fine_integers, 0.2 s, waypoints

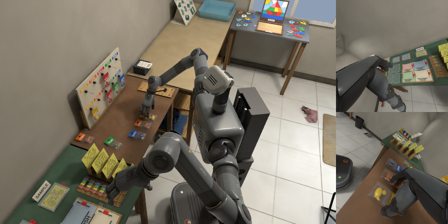R 343 -461 837, 0 0 -100, 58 82 0, 74, tips 17 2 124, 28 92 125, 6 92 125, -17 94 121. L 466 387 1356, 0 0 -100, -100 0 0, 96, tips 17 13 122, 29 -106 123, 6 -107 125, -18 -107 121. Base. Camera 414 778 2098, -11 -69 -71, -99 15 1
34318,-46096,83688,9510,29898,-28,7369,1722,211,12355,2772,9215,12462,560,9244,12470,-1678,9363,12117,46562,38679,135567,-22220,22206,-3,9600,1685,1263,12196,2906,-10597,12349,560,-10689,12459,-1799,-10703,12099,0,0,0

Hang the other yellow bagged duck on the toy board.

32988,-45039,81451,9507,29922,21,6481,1722,706,12355,2671,8709,12462,560,8737,12470,-1681,8905,12117,46714,38664,135490,-22222,22209,2,9600,1685,1262,12196,2906,-10597,12349,560,-10689,12459,-1799,-10703,12099,-1,-1,2
